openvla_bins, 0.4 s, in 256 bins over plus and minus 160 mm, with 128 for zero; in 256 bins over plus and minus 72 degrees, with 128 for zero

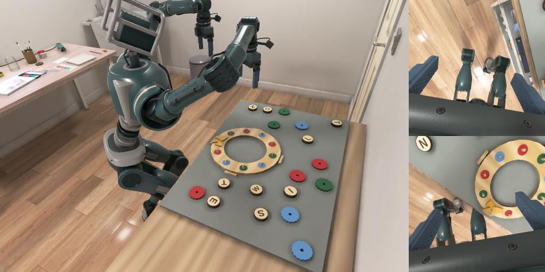R 175 -232 1068, 7 79 62, 40 54 -74, 110. L 7 -429 1303, 7 78 62, 40 54 -74, 110. Base. Camera 760, -7 -78 -62

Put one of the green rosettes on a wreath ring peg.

147 147 146 129 138 135 204 128 128 128 128 128 128 255 128 128 128
